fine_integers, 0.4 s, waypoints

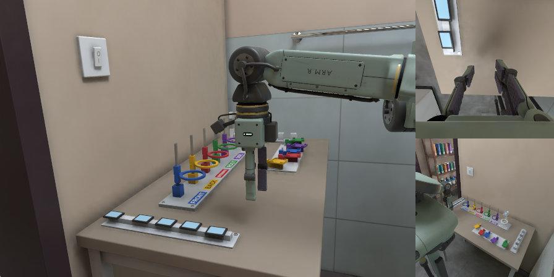R 540 347 79, 0 0 -100, 9 -100 0, 43. Base. Camera 359 925 324, 42 -88 -22, -90 -42 -5
53964,34737,7858,-31361,-1375,-53,4319,0,0,0

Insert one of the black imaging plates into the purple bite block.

54031,34887,7725,-31387,-1380,-32,4319,2821,5574,2
